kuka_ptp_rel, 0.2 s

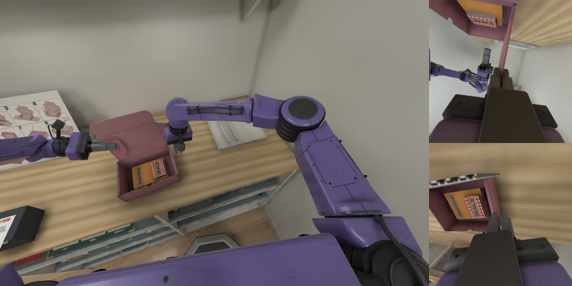R joints 101 6 75 78 -49 -81 75, 502 94 943, 0 21 -98, 28 -94 -20, 9. L joints 137 44 -8 85 67 -92 75, 518 334 999, 19 -92 -34, 98 20 0, 8. Torso joints 739. Base. Head -8 52. Camera 125 -10 1448, 61 -8 -79, -14 -99 0

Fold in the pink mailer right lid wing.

R: PTP_REL {A1 -2.26, A2 7.90, A3 3.05, A4 3.31, A5 -0.33, A6 4.70, A7 -7.53}
R: GRIP(5.0)
L: GRIP(4.5)
